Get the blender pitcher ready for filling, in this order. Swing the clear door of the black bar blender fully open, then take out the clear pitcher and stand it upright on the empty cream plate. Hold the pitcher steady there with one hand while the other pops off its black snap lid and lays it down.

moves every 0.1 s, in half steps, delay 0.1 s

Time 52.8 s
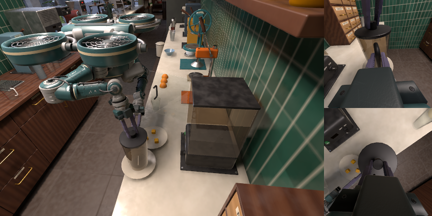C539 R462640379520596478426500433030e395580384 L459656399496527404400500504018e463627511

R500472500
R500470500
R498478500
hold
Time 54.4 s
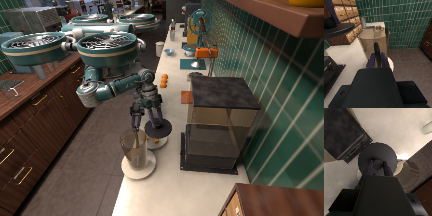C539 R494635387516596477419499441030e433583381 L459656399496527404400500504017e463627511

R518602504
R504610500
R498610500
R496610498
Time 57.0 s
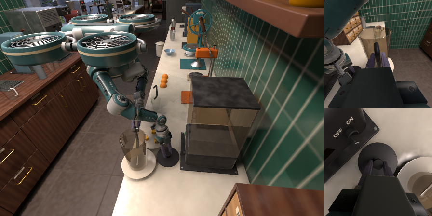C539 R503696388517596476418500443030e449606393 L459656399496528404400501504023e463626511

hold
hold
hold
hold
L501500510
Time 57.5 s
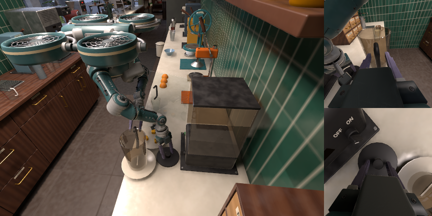C539 R503696388517596476418500443049e449606393 L459656399496528404400500504042e463626511

L501500530
R500490502 L502502559
R500472502 L503502587
R498448502 L505502607504504500500
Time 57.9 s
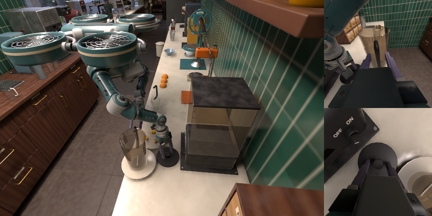C539 R503696388517596476418500443049e449606392 L460656405496528404400500504042e465628517

R493426505498502500500 L508504619506506501500
R478424518496504498500 L510504622510506499500
R456440538492506495500 L512506622512504499500
R436464552488508495490 L514506622518500500500
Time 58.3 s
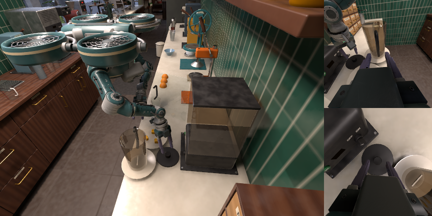C539 R501683389518595475417500444049e445600388 L461657427494532405400500507042e470628538

R428486561487510493500 L516508624520498500500e522450603
R423500563487512493500 L516508622522496498500e516442596
R421504564487512493500 L518508620524494498500e507436591
R419504564485512492500 L517506612524494500500
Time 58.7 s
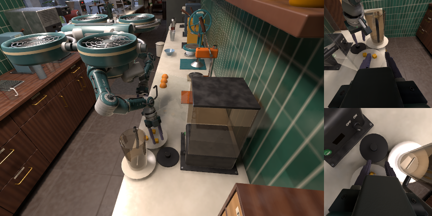C539 R488678400521592466414500449039e440600385 L464658451495544410400500505042e474620558

R420504560485512492500e519542526 L514506596520494500500
R415508546483512492500e517548530 L513506574516496500500
R409512527479512492500 L509506555512498501500
R405518502477512490500 L507504533508498501500
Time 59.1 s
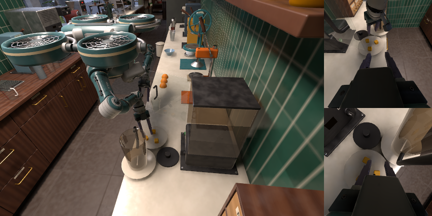C539 R472679411523586455410500456039e442607389 L467659470499556417400500501042e473609573

R408524477475512489500 L502502516
R422530460477510492500
R444540454481508494500
R472548461486504495500e469522505
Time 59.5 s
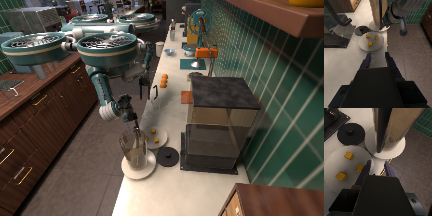C539 R455684409524576440407500463039e437617393 L468659474500559419400500500042e473606575

R495550469e471518505
R508544479e481512504
R514532485e494506503
R509520491
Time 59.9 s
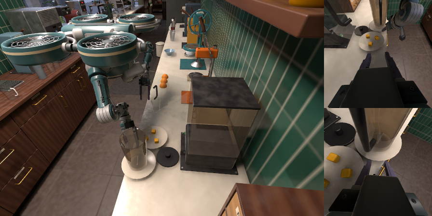C539 R452693402525572435407500464039e433620394 L468659474500559419400500500042e473606575

R504510498
hold
hold
hold
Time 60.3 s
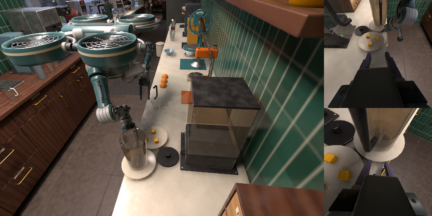C539 R453696401525572435407500464039e432621395 L468659474500559419400500500042e473606575

R501498494
R503498488
R508498479
R511498475
R513498467
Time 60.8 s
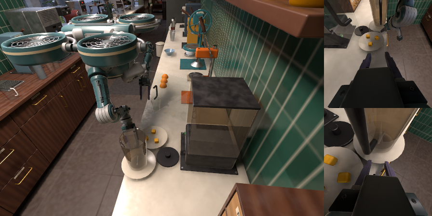C539 R454695399525572435407500464039e432620394 L468659474500559419400500500042e473606575

R516498459
R519500450
R522500446
R522500440
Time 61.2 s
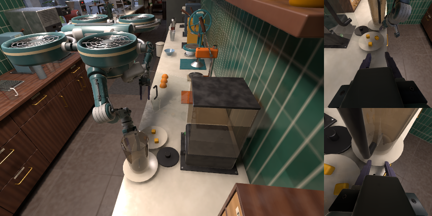C539 R457695392525572435407500464040e431616390 L468659474500559419400500500042e473606575

R525500434
R525500430
R525500430
R525500432
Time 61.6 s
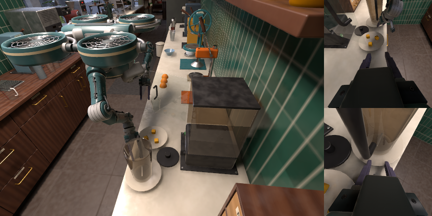C539 R461695380525572435407500464040e429610387 L468659474500559419400500500042e473606575

R525500434
R525500434e505480492
R525500434
R522500440
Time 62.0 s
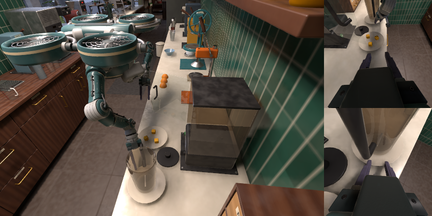C539 R466695367525572436407500464040e428606384 L468659474500559419400500500042e473606575

R519500448
R514500461
R511500471
R506500484
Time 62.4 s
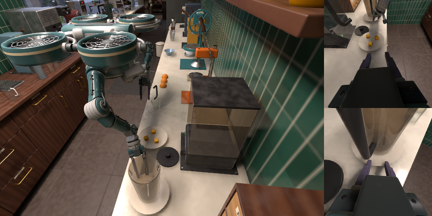C539 R470695357525572436407500464040e429604384 L468659474500559419400500500042e473606575

R503500492
hold
hold
R495498514
R489494531498500500530
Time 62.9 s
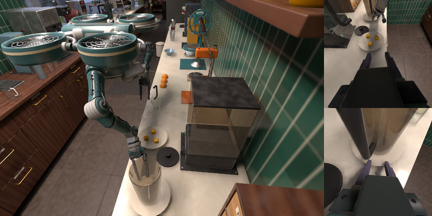C539 R470695356525572436407500464040e429604384 L468659474500559419400500500042e473606575

R478484556
R473474570
R470466577
R472462578
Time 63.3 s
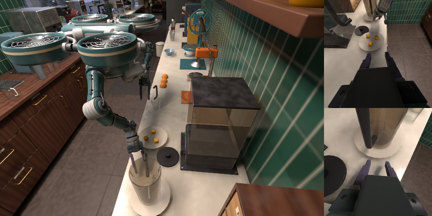C539 R467692365525572435407500464048e427603383 L468659474500559419400500500042e473606575

R475462568
R478466556
R484476543
R489484531
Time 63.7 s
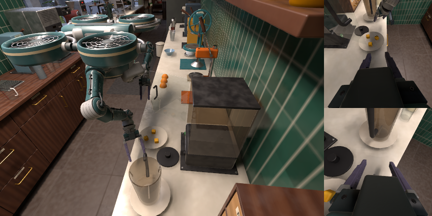C539 R462685378525572435407500464070e426603383 L468659474500559419400500500042e473606575

R494492518
hold
hold
hold
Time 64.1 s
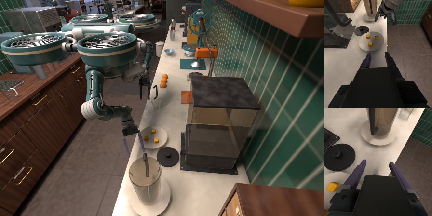C539 R460683382525572435407500464070e426604383 L468659474500559419400500500042e473606575

hold
hold
hold
hold
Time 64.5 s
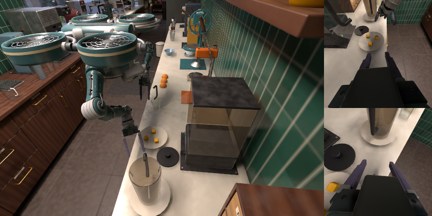C539 R460683382525572435407500464070e426604383 L468659474500559419400500500042e473606575

hold
hold
hold
hold
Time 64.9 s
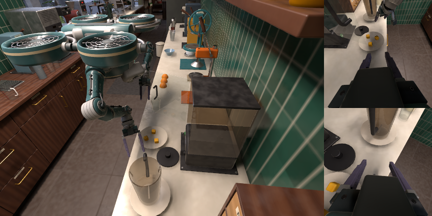C539 R460683382525572435407500464070e426604383 L468659474500559419400500500042e473606575

done
